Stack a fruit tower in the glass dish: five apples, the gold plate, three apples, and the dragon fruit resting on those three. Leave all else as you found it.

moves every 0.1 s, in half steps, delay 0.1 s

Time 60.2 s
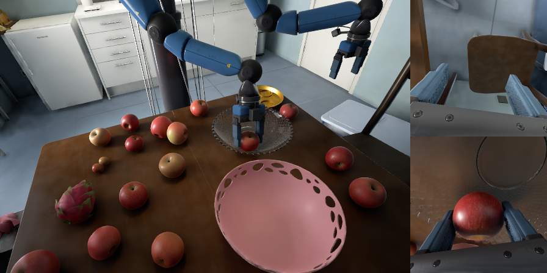C541 R526625386498592460592517536074e459545443 L630603457500600500595500530094e555553484

hold
R499500497
R500494500
R500470511
R494446519502498501500
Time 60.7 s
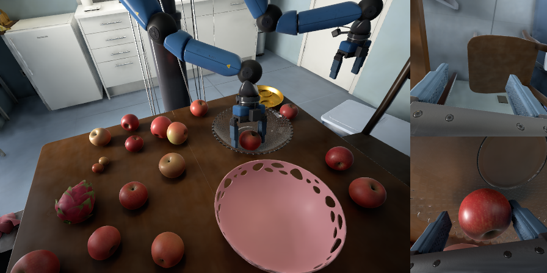C541 R526624386498592461592517536094e459545443 L630603456500600500595500530094e555553484

R476432516503496499500
R455430503504494500500
R431446479507492499500
R414466461507490499500
R406484451507490499500
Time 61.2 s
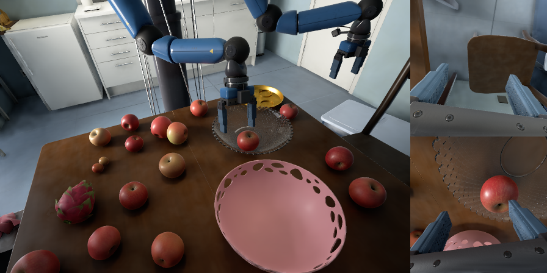C541 R514608385502593464590514542094e446555447 L630603457500600500595500530094e555553484

R405494447507490499500
R408498446507490499500
R410500445507490499500
R409502444506492500500
R409502444508492501500
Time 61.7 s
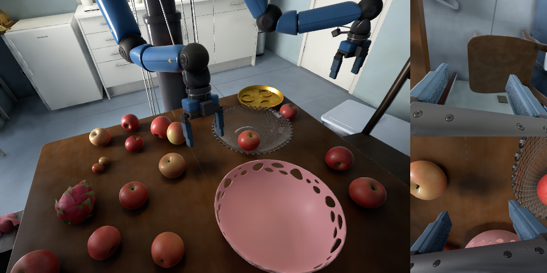C541 R489607370507596472585509551094e431560445 L630603457500600500595500530094e555553484

R408502446509490499500
R409502444507490499500
R409504444506490500500
R409502444506492500500
R410504447507492499500
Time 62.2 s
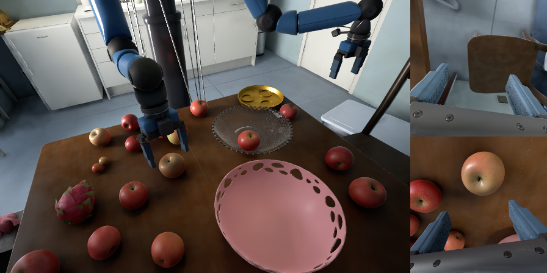C541 R463608355510597480580504560094e422560439 L630603457500600500595500530094e555553484

R410506447507490499500
R413510448506492500500
R422514454506494502500
R444522468
R469526480
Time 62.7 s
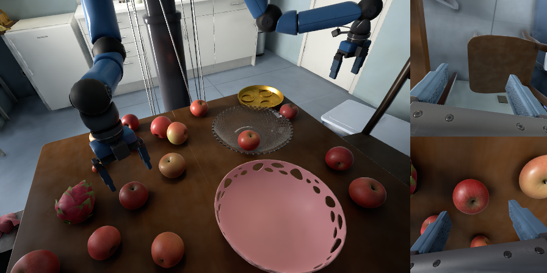C541 R439611341511598487575500566094e416557428 L630603456500600500595500530094e555553484

R488518493500500500500
hold
hold
hold
hold
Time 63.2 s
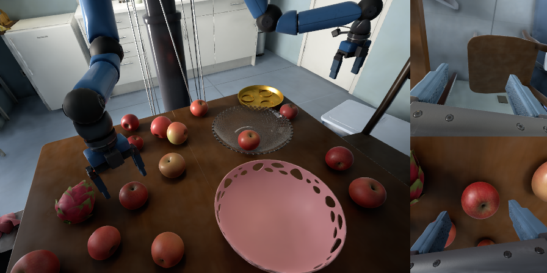C541 R437614340511599487575500566094e415556426 L630603457500600500595500530094e555553484

R504524500500500500496
R509546499
R510552498
R509550495500500500496
R506538496
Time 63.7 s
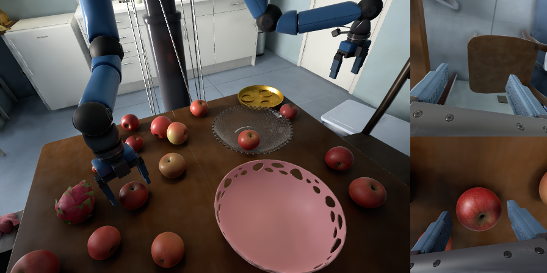C541 R439624339511599488575500566086e416555425 L630603457500600500595500530094e555553484

R503524497498500499496
R501512498
R500502500500500500496
hold
R500500500500500500496
